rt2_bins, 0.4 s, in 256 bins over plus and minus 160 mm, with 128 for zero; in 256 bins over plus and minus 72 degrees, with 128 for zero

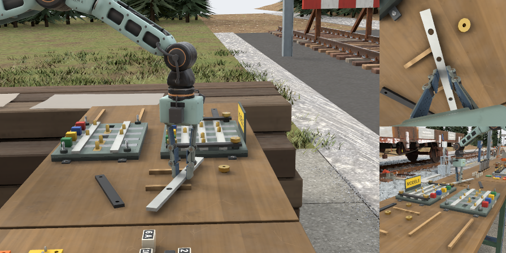R 668 -168 35, -1 -1 -100, 95 -31 -1, 23. Base. Camera 667 -1386 439, 2 97 -24, 100 -2 -2

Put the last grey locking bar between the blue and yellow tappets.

0 119 141 166 128 127 119 229 128 128 128
